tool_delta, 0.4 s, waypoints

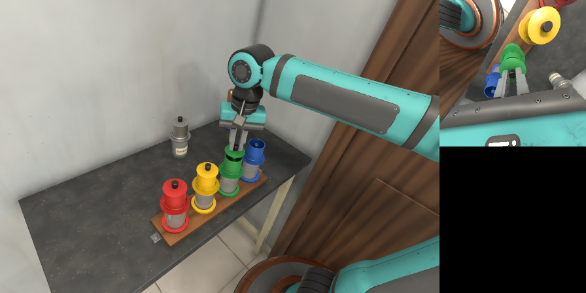R 94 416 516, 0 100 0, -100 0 -1, 14. Camera 613, 7 63 77, 99 -12 0

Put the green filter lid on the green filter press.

R500500517500500500486
